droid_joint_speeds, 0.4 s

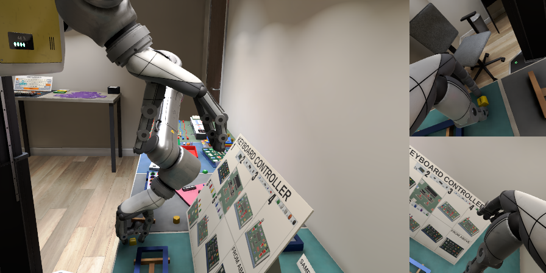R joints 78 77 -87 104 -104 35 -151, 626 -261 343, 4 2 -100, 91 41 5, 104, tips 9 -10 133, 25 112 135, 7 113 135, -11 113 131. L joints 66 5 -96 61 121 -58 -98, 463 -105 17, -4 -2 -100, 85 52 -5, 12, tips 15 -31 134, 16 -71 135, 7 -47 81, -11 -44 71. Torso joints 905. Base. Camera 753 -665 480, -20 94 -28, 97 22 6

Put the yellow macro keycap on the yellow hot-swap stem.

[0.00, 0.00, 0.00, 0.00, 0.00, 0.00, 0.00, 0.00, 0.000, 0.000, 0.000, 0.000, 0.000, 0.000, 0.000, 0.000, 0.000, 0.000, 0.000, 0.000, 0.00, 0.00, 0.00, 0.00, 0.00, 0.00, 0.00, 0.95, 0.003, -0.009, -0.001, 0.002, 0.012, 0.000, 0.000, 0.000, 0.000, 0.000, 0.000, 0.000, 0.000, 0.000, 0.000, 0.000]
